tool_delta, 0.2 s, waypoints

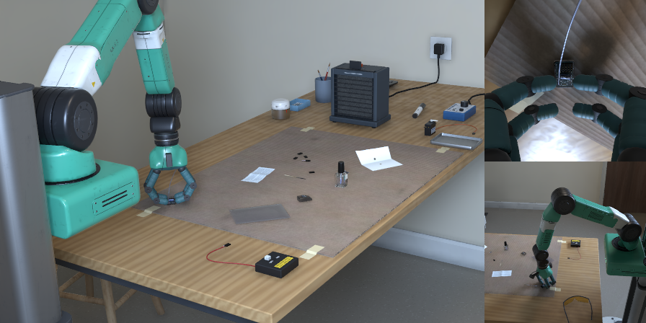R -207 746 1849, 2 99 -11, 99 0 16, 16, tips 18 -16 130, 18 16 130, -18 16 130, -18 -16 131. Camera 752, -1 33 94, 100 4 0

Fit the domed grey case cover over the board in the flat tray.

R500500498500500500504t500497500i500503500m500504500r500497500
